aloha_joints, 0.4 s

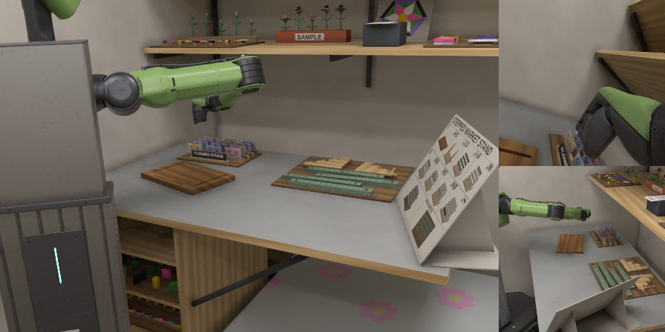R joints -20 96 102 6 90, 552 -402 183, 50 17 -85, 81 27 52, 0, tips 21 44 80, 17 48 124, 6 44 74, -10 40 66. Torso joints 608. Base. Camera -1223 -232 559, 93 -19 -30, -21 -98 -3
[-0.357, 1.684, 1.779, 0.100, 1.566, 0.00, 0.021, 0.044, 0.080, 0.017, 0.048, 0.124, 0.006, 0.044, 0.074, -0.010, 0.040, 0.066, 0.608, 0.000, 0.000, 0.000]

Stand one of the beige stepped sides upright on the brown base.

[-0.352, 1.698, 1.775, 0.110, 1.581, 0.00, 0.021, 0.045, 0.081, 0.017, 0.048, 0.124, 0.006, 0.044, 0.074, -0.010, 0.040, 0.066, 0.561, 0.000, 0.000, 0.000]
